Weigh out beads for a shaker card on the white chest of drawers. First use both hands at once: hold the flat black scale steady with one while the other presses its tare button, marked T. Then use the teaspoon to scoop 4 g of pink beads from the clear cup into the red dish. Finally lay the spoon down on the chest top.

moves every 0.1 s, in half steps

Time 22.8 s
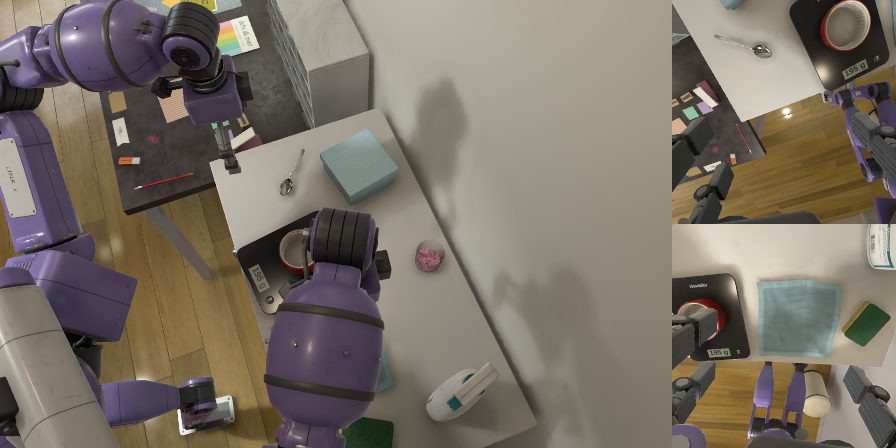C566 R497694306500600500518500402128e476648225 L445688379500600500518500402128e363647380

R500500500500500500460 L500500500500500500460
R485510507503498502460 L500514490496496499460
R464528516508492503460 L502534474492492497460
R444542523512488504500 L502552460487488493460
R430550528515484506460 L502564450483484493460
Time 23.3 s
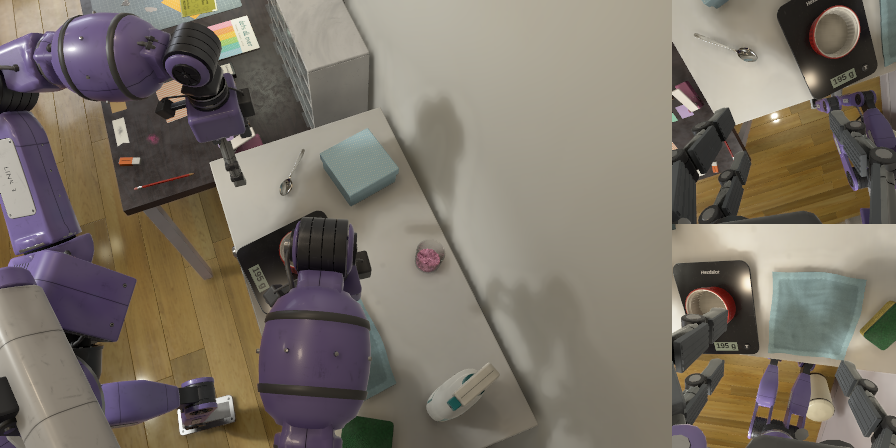C566 R488701310498600507525507403106e478650223 L445697373503600493525492404087e361648380

R423554531517484507460 L501572444482482494460e479522509
R422556532517484507460e514524488 L501574444482482494460e480522510
R424556534519484509460e513524492 L503572445480484493460e480508500
R424554534519484509460 L503570445480484493460
R426556530518484506460 L502572447483484493478
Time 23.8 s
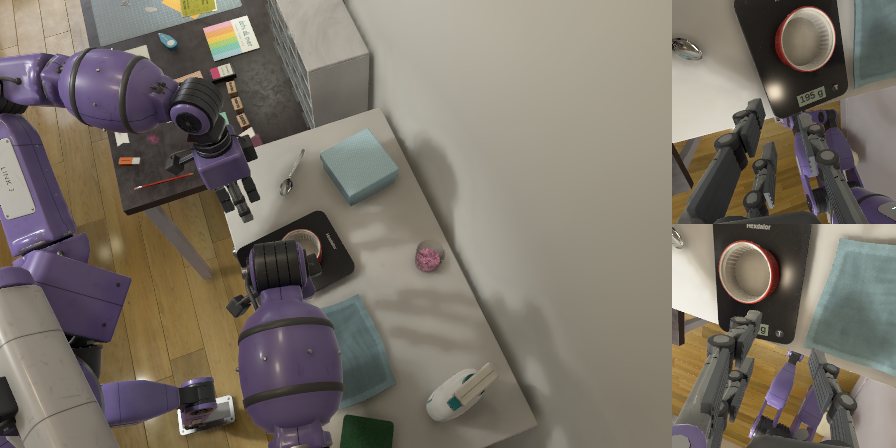C566 R466716318490597522538524411048e482657221 L446717357511597477540474412030e356651381

R428558532517484507472 L504572454485486494500
R437562529515486506500 L504568464488488496500
R455566522509490504500e512534514 L503568475492492497500
R473568513505494504500e509530514 L502564484497496498500
R486566509 L501560491498498499500
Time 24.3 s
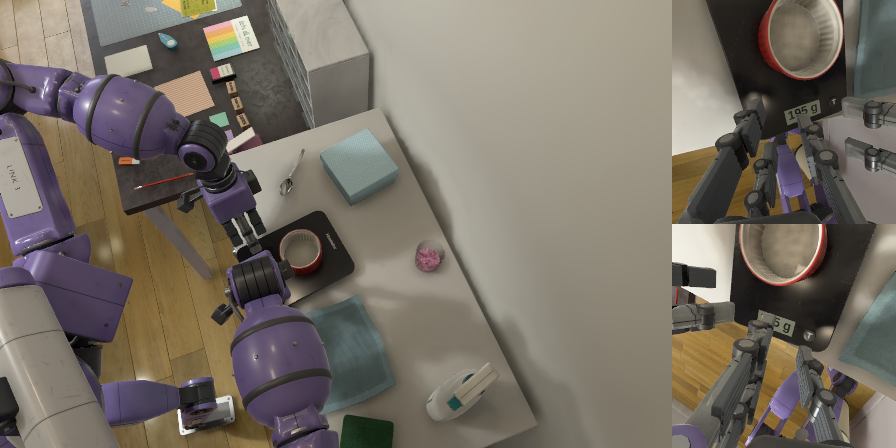C566 R454734324483594529545534417030e485666225 L447735349517594471546466418030e357652382

R495560506 L502554497
R499550504 L502544497
R499532502 L501528498
R498512499 L500510500
R500502500
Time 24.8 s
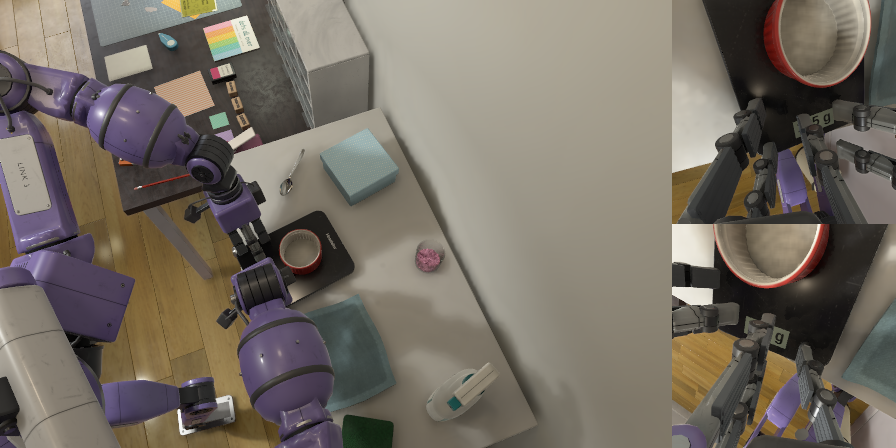C566 R453743325483594529545534418030e487672227 L447744349517594470546466418030e360654384

hold
hold
hold
hold
L500506500
L500510500
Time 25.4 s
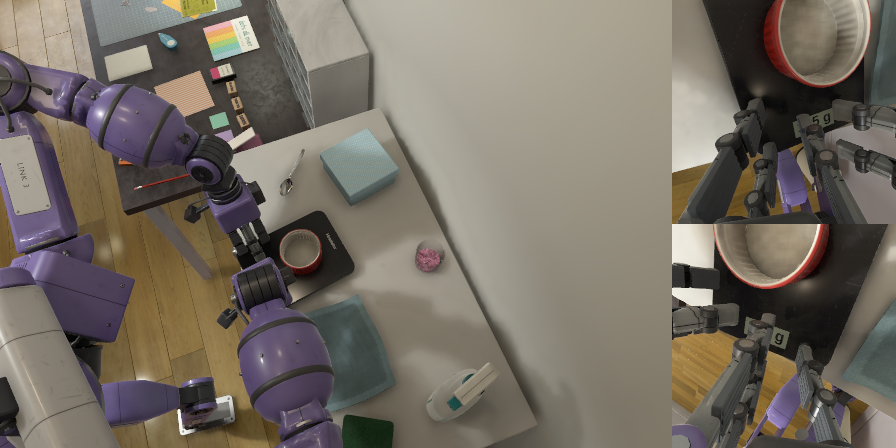C566 R453743325483594529545534418030e487672227 L447744349517594470546466418030e361654384

L500512500
L500512500
L500512500
L500510500
L500500500
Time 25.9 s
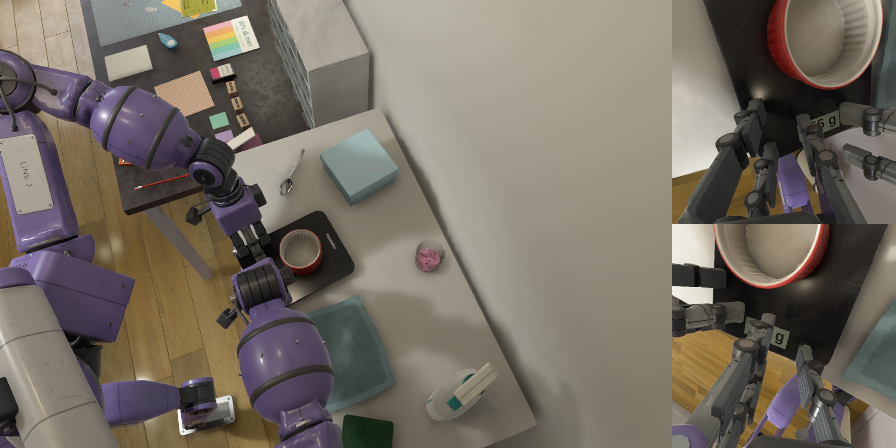C566 R453743325483594529545534418030e487672227 L447746349516594471546466418030e362654384

hold
hold
hold
hold
hold
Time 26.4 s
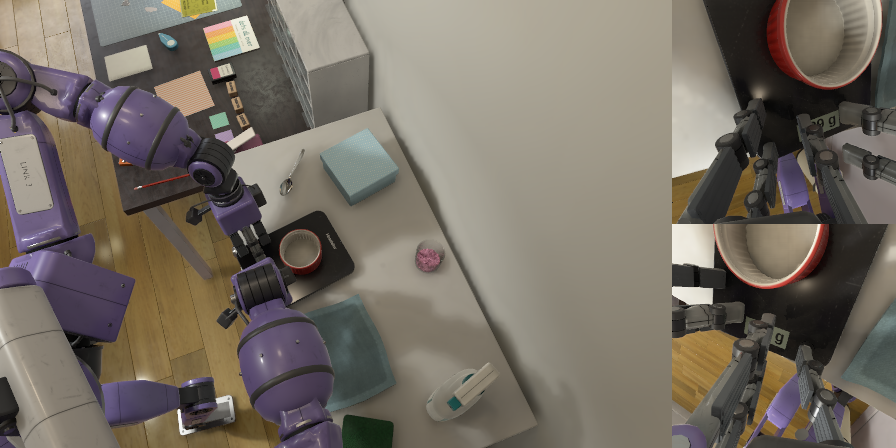C566 R453743325483594529545534418030e487672227 L447746349517594470546466418030e362654384

R500508500 L501502498
R500514500 L501504498
R500516500
R500514500
R500512500
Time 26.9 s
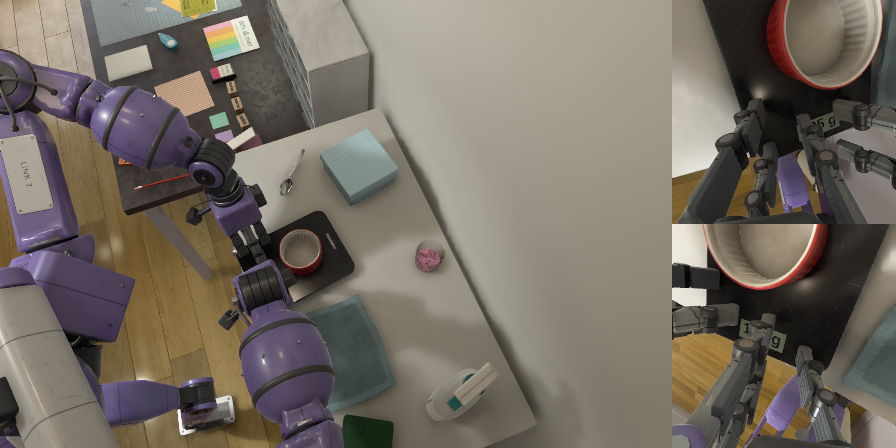C566 R453746325483594530545534418030e487673227 L447746349516594471546466418030e362654384

R500510500
L500504500498500499500
hold
hold
R499484502 L501472498500500500494
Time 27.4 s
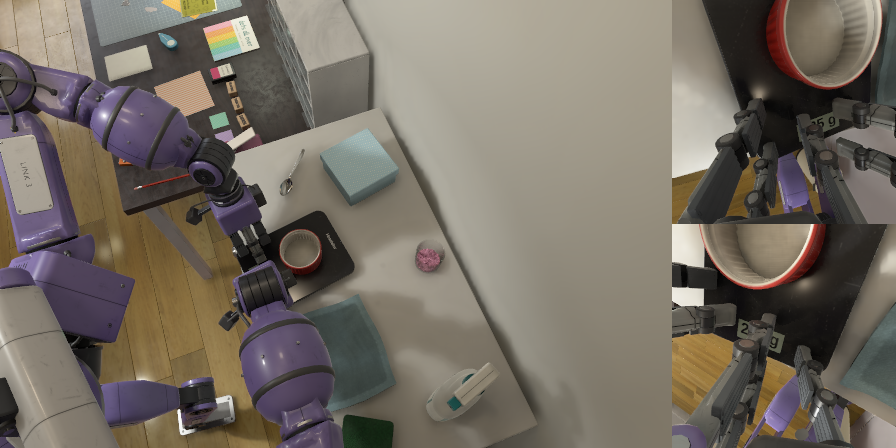C566 R453746325484594529545533417030e487674227 L447746349516594470546466418030e362654384

R500460500502500501500 L500438503
R504442488 L506422522502492501500
R510436470e493464463 L512428541504484505500
R516448450e494470444 L522458565506476512500
R523462438 L529490586508468513500
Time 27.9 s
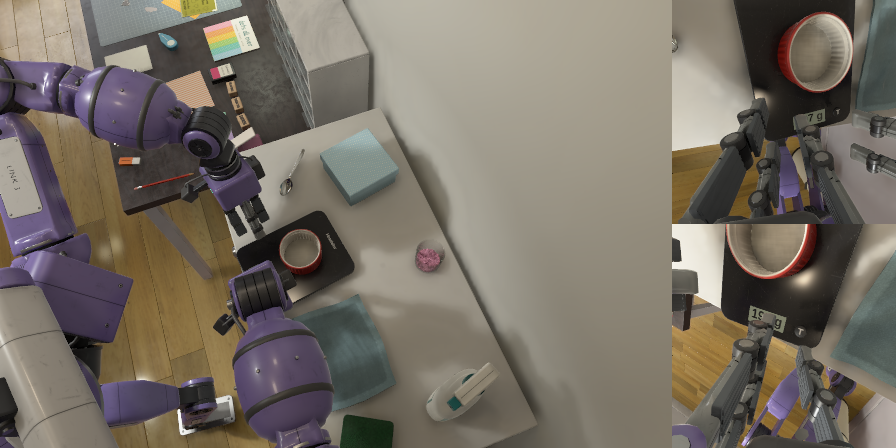C566 R455733319484594530545534418030e486667219 L450730357516596475556470422024e359652382

R526470430 L534506593509466514500
R526470427 L532506592509466514500
R522472425 L530508591509466514500
R524472426e483490421 L529508593511466513500
R526472427 L531508594511466513500
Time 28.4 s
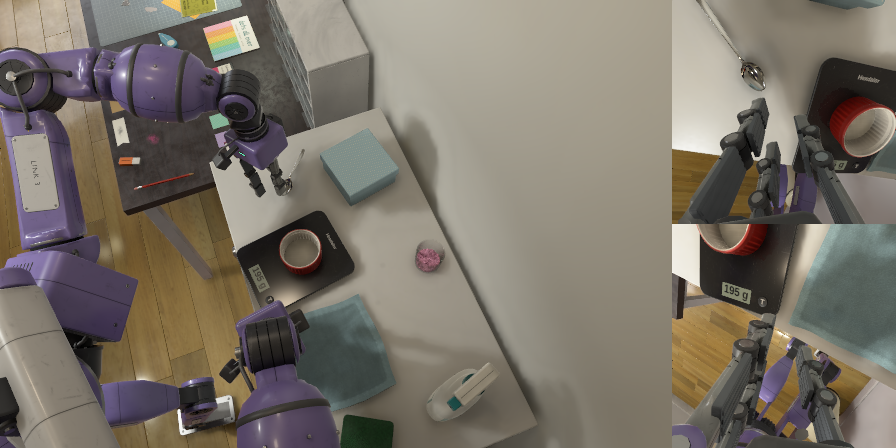C566 R462724299483594531545535418030e483665196 L458731382509599486581485443024e369656387

R526472427 L531508594511464513500
R527472426 L529516593509466514500
R526472427 L527524586511468513500
R523474435e471498437 L520546561509476509500
R518478444e472494450 L511564533506488505500
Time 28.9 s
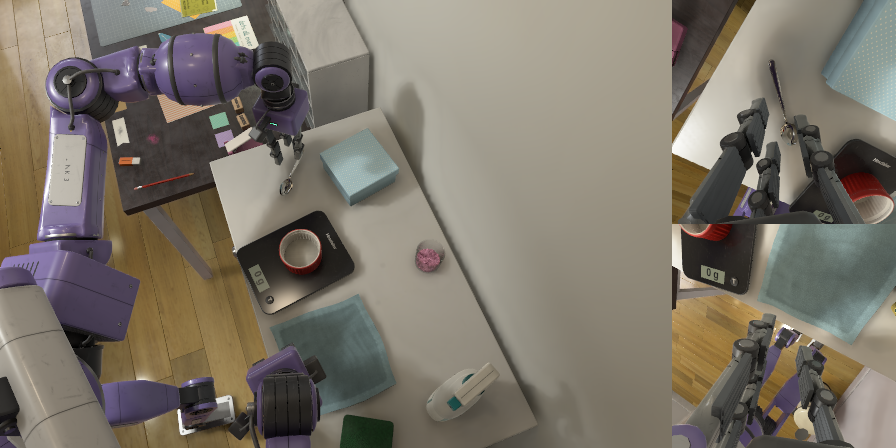C566 R469717279483594531545535418030e476666176 L465737405500600495595498468024e381674396

R513482455 L503564512503496502500
R511488468 L500552503502498501500
R500500497500500500500 L500484497500500500500
L500464497
hold
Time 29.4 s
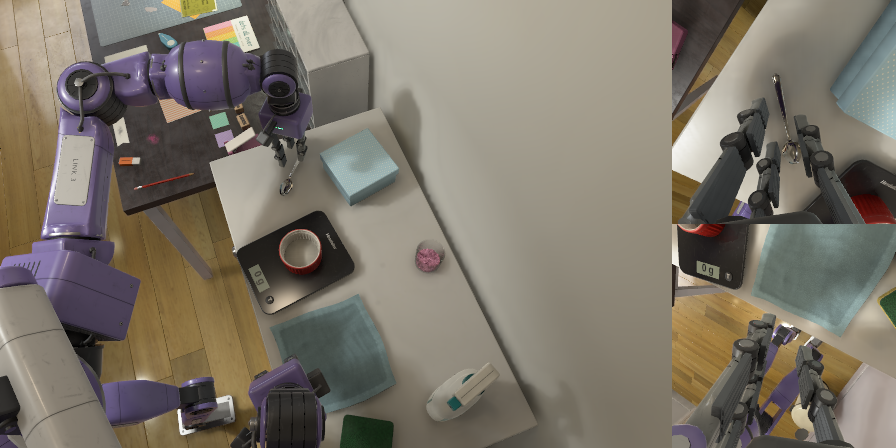C566 R470715276483594530545535418030e474665173 L466741407500600496595499470024e383676396

hold
hold
R497498510 L501514498500502500500
R494496525 L502526497503504500500
R495496534 L501532498
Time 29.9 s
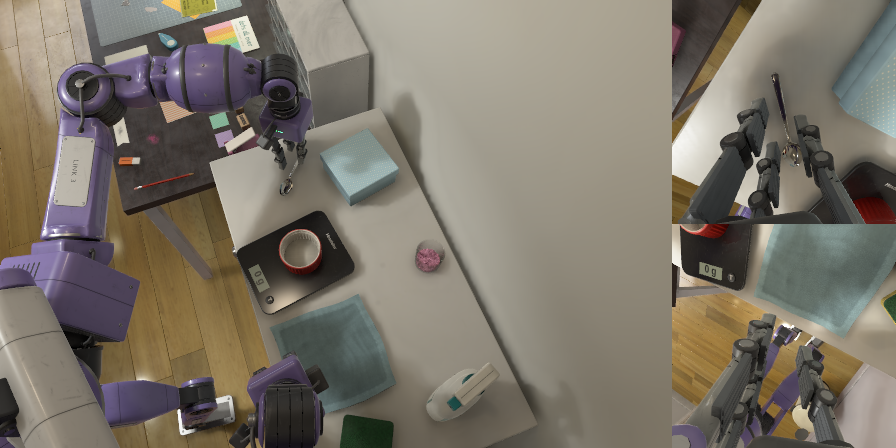C566 R469715278483594531545535418030e475665176 L466745406499600496595500468024e383677397

R495496531 L500530500502502501500
R494498518 L500518497
L500506497
R501500498
hold
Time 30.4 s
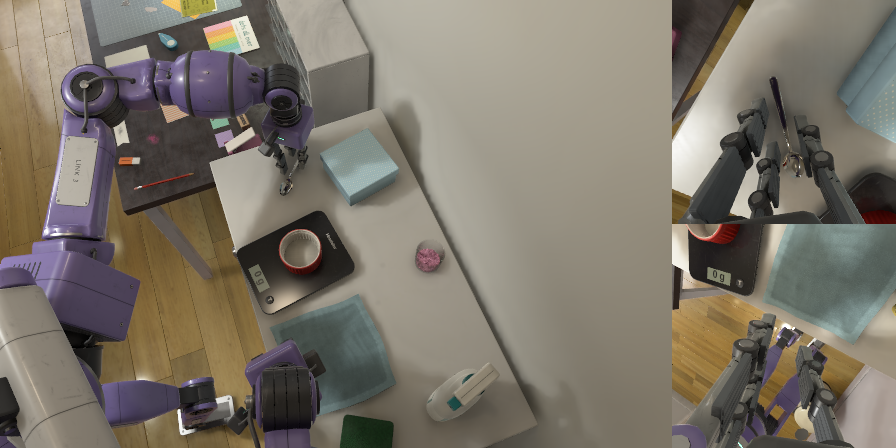C566 R468714282483594530545535418030e477664180 L466749406499600497595500467024e383678397

hold
hold
R500500500 L500500500
L500502503498500499500
L500506503
L500510500
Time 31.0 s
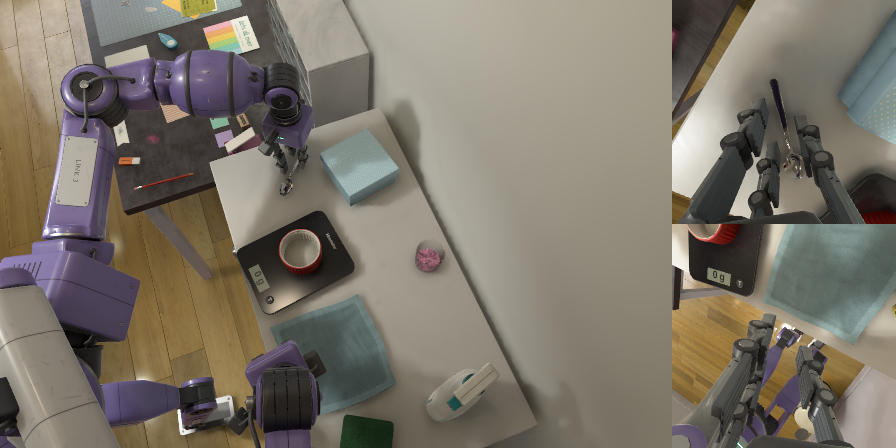C566 R468714283483594530545535418030e477664180 L466750406499600496594500467024e383678397

L500512500
L500512500
L500512500
L500512500
L500510500
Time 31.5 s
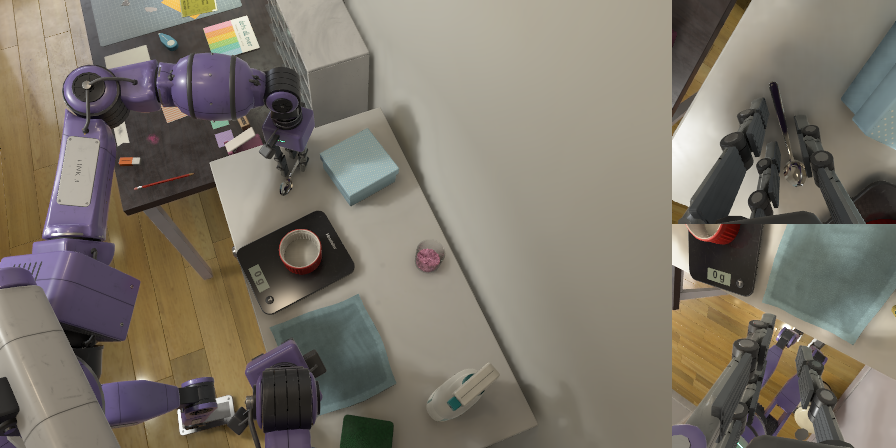C566 R468714282483594530545535418030e477664180 L466752406499600497595500467024e383679397

L500500500
hold
hold
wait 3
L500500500500500500483
hold
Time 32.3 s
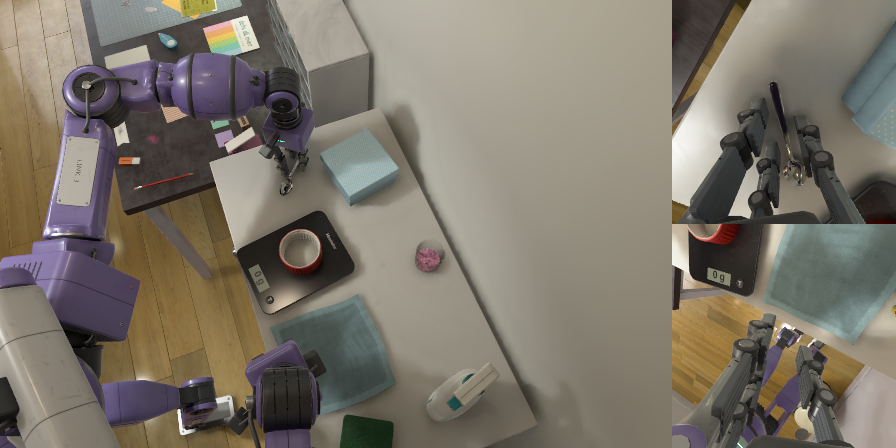C566 R468714283483594530545535418030e477664180 L466752406499600496595500467024e383679397

L500502500
hold
hold
hold
hold
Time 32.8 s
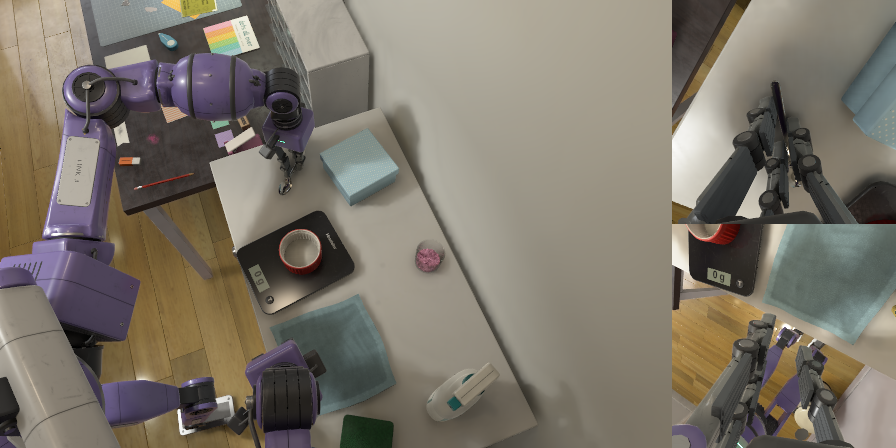C566 R468714283483594530545535418030e477664180 L466753406499600496594500467007e383679397

L500500500500500500497
hold
hold
hold
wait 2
L507466497501506498500
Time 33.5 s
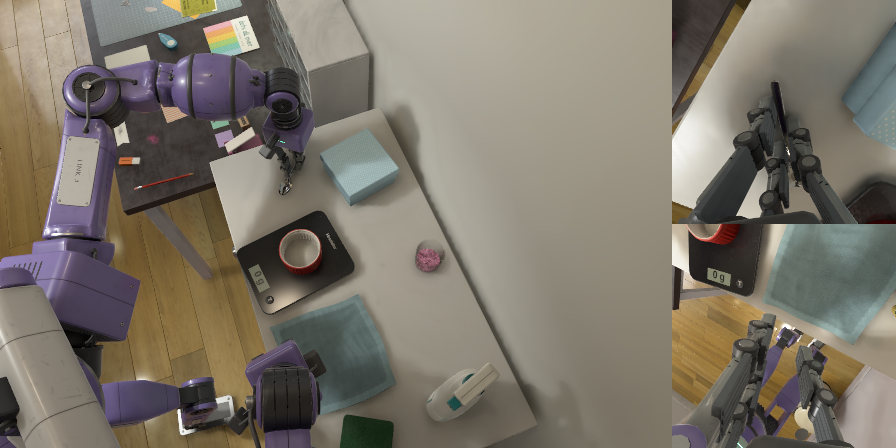C566 R468714283483594530545535418030e477664180 L466753406499600496594500467006e383679397

L511432495504516498500
L516410492506522499500
L519406487507524497500
L534412480506528495500
L546426474509530491500
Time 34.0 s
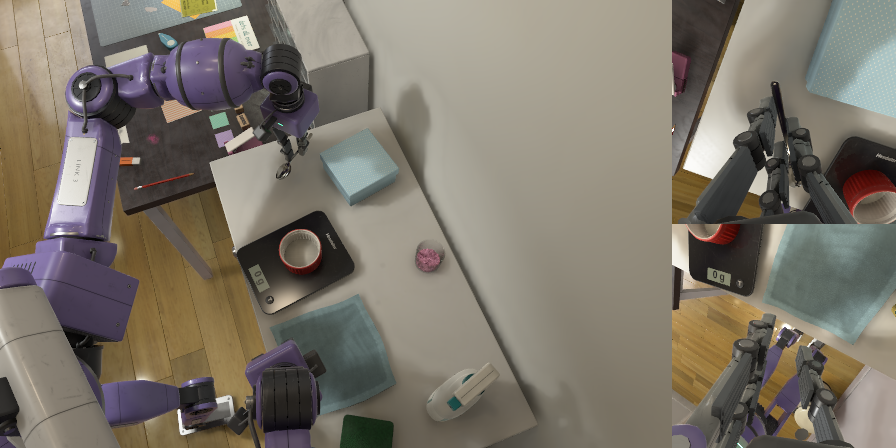C566 R468714282483594530545535418030e477664180 L471730403502600501586499449006e387681397

L557448465509532487500
L565466458511532485500
L567478452511532485500
L567482452511530485500
L566482454510530483500
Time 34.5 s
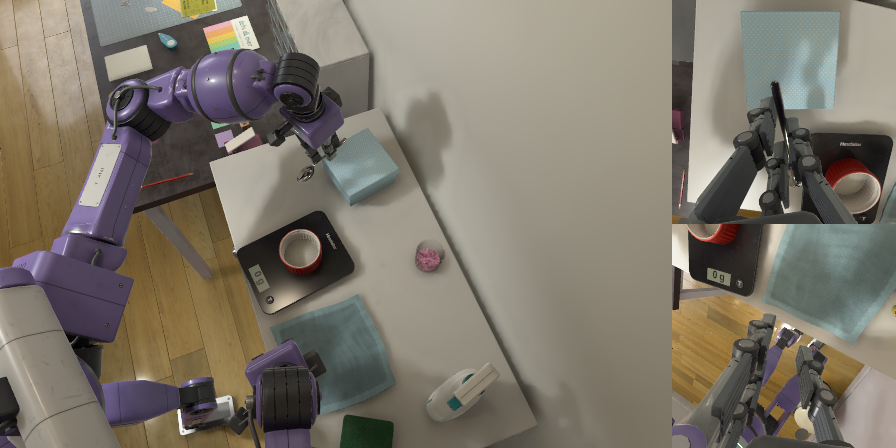C566 R468714283483594530545535418030e477664180 L488720392517598509566495425006e401691397

L564482453510532483500
L561482450512532484500
L559484449511530485500
L558484451509530484500e531508491
L555484451510530483500
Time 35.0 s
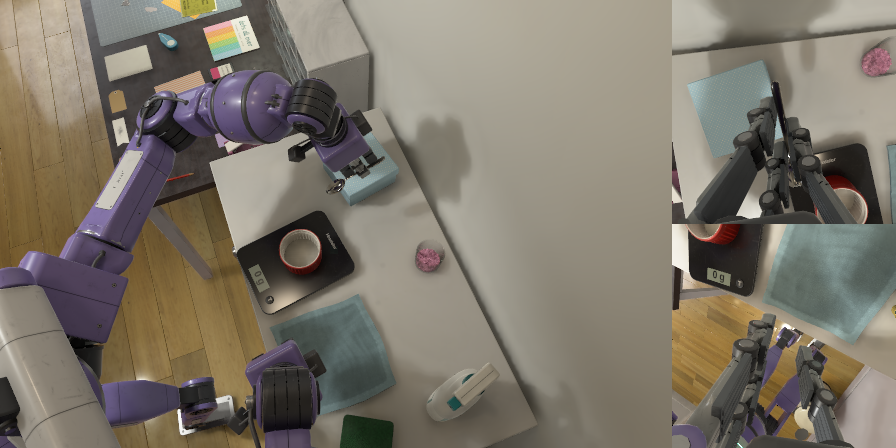C566 R468714283483594530545535418030e477665180 L504716379532594511543496410006e412695394

L552484452509530481500
L551484450506530482500
L547488452503530482500
L546490457501530481500
L541492461498530479500
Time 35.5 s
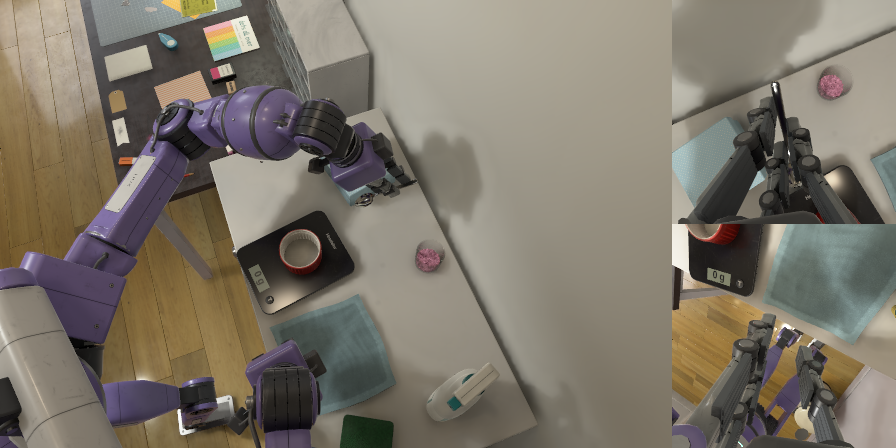C566 R468714283483594530545535418030e477665180 L519712365551586503512496401006e419699392

L538492461495530479500
L536492464495528479500
L537492465495528479500
L536494464494528481500
L535494466494528481500
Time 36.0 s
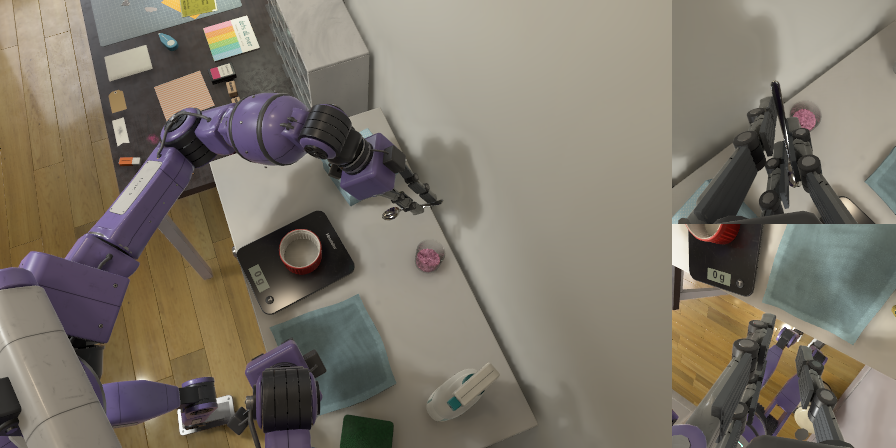C566 R468714283483594530545535418030e477665180 L529710355565575484484493402006e421705391

L533494467497528480500
L532494466497528480500
L532496466495528479500
L532498469494528481500
L531496471494528481500
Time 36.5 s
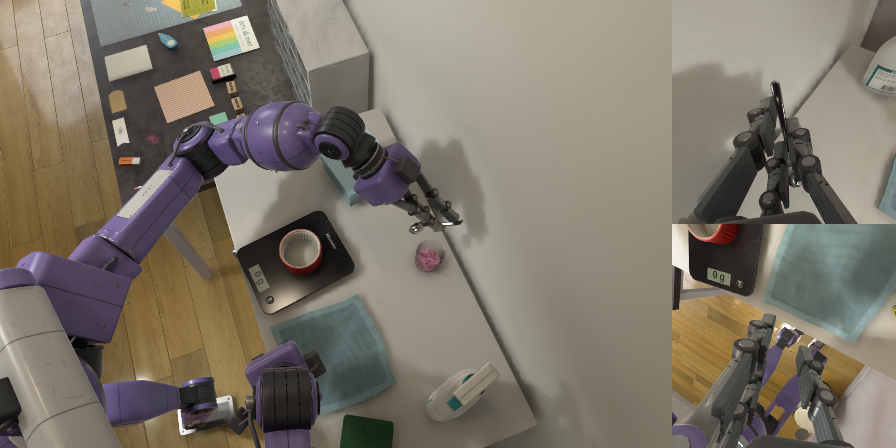C566 R468714283483594530545535418030e477665180 L538708347570562465459494409006e425713388

L528500471495526479500
L522516476494524478500
L517532483491518479500
L509540494490510483500
L502538501492502487500
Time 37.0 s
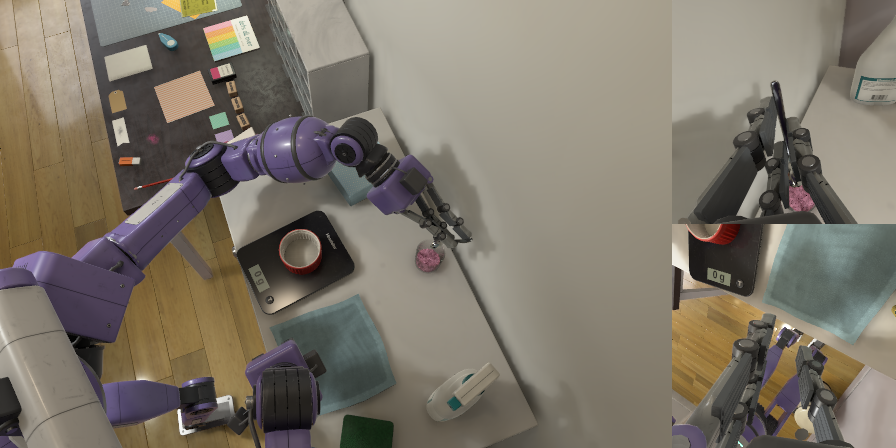C566 R468714283483594530545535418030e477665180 L544714340571545445439498420006e426725385

L497522500
L498508499497500498500
L500500500498500499500
hold
Le496488505
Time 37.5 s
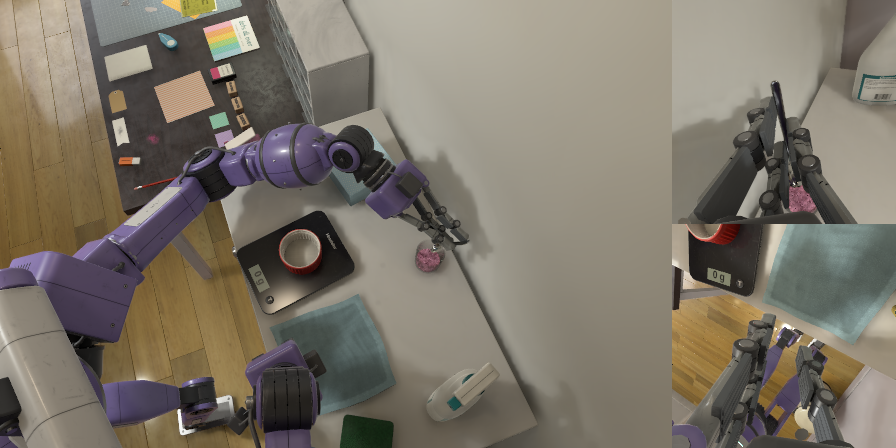C566 R468714283483594530545535418030e477665180 L544717341573541444440498420006e424729385

L500500497e491470513
Le485454521
Le484450523
Le486448519
Le488448516
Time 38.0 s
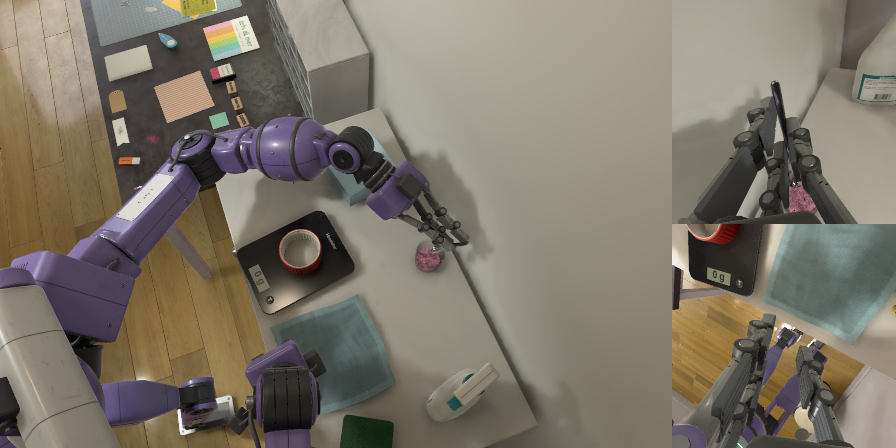C566 R468714283483594530545535418030e477664180 L544717340572541444440498420006e420718389

Le491454513
L499500502
hold
hold
L497518498495500494500
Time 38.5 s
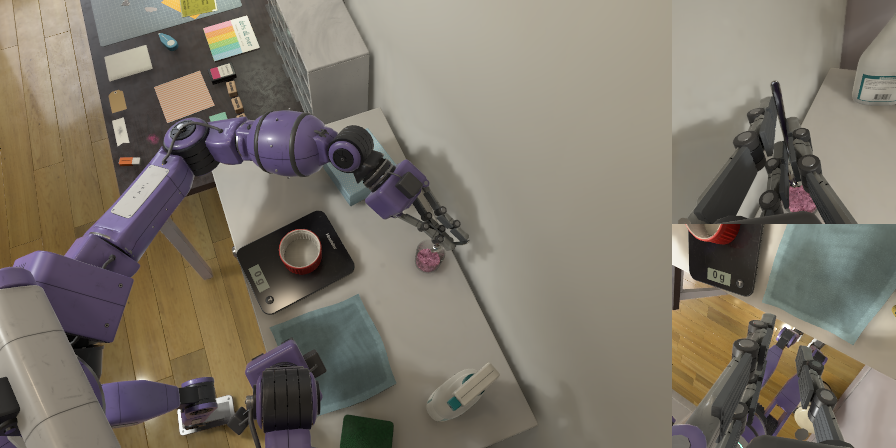C566 R468714283483594530545535418030e477664180 L544717341573541444440498420006e419712391

L492536497489502487500
L490546497487502483500
L490544500487500483500
L493540500488500486500
L496530502489500487500
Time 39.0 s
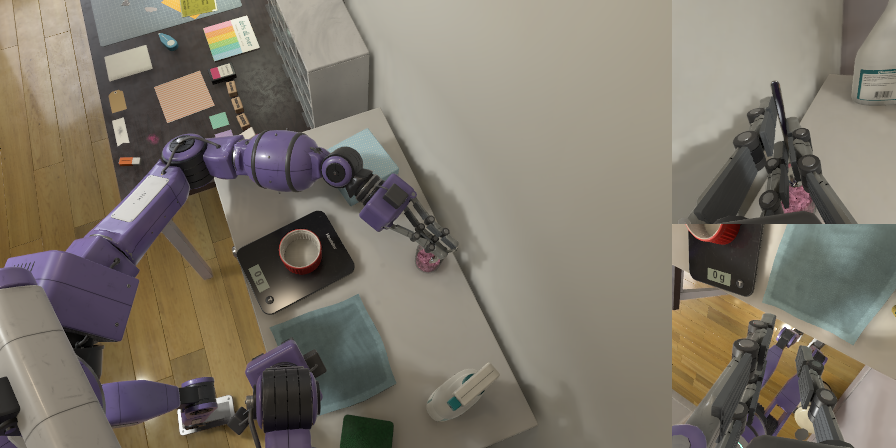C566 R468714283483594531545535418030e477664180 L542727340576526441439498421006e413727391

L500524500493500490500
L504520498
L501514498502500501500e499496502
L496512502505500506500
L492510504507500510500
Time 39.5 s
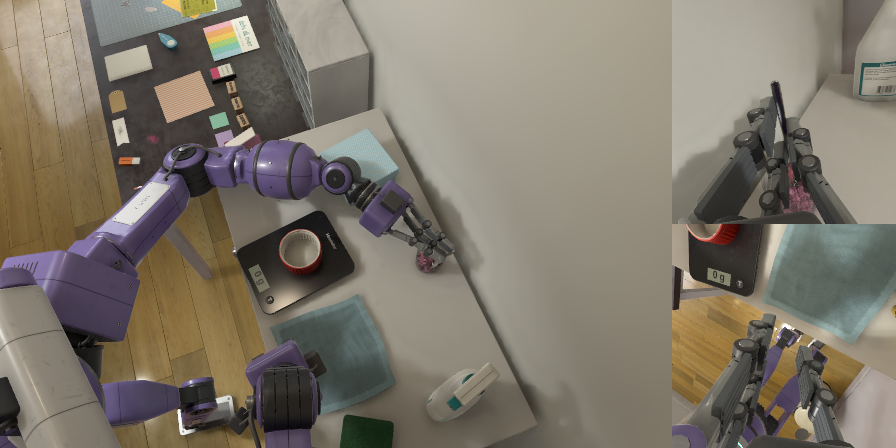C566 R468714283483594530545535418030e477664180 L541732340577521440439498421006e411731390

L492512504509500514500
L499508502513500517500
L504508498516500522500
L505506496521500525500
L504506498522500528500
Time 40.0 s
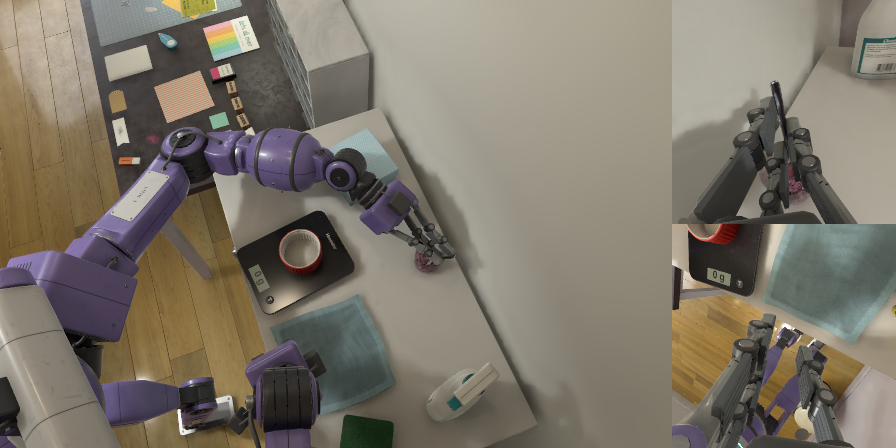C566 R468714283483594530545535418030e477664180 L541735340571542444439498421006e415719392

L505506496522500528500
L508502496522500528500
L510498493522500528500
L511492491520500527500
L513492489520500527500
